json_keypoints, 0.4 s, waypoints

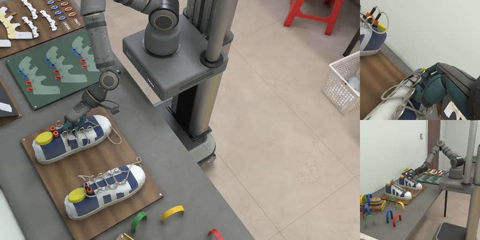R 514 153 901, 37 8 -93, 93 2 37, 0, tips 15 31 90, 17 46 91, 6 38 52. Base. Camera 723 892 2103, -38 -41 -83, -82 57 9
{"arm": {"points": [469.0, 144.1, 1012.1, 504.3, 153.0, 897.3, 522.8, 153.4, 904.8], "thumb": [15.5, 30.7, 90.3], "index": [16.6, 46.0, 91.1], "middle": [5.7, 37.6, 52.4]}, "base": [0.0, 0.0, 0.000]}

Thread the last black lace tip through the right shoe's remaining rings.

{"arm": {"points": [468.9, 144.0, 1012.1, 502.7, 152.7, 896.7, 524.7, 153.3, 905.6], "thumb": [15.5, 27.6, 90.3], "index": [15.5, 50.9, 91.1], "middle": [5.7, 37.1, 54.9]}}
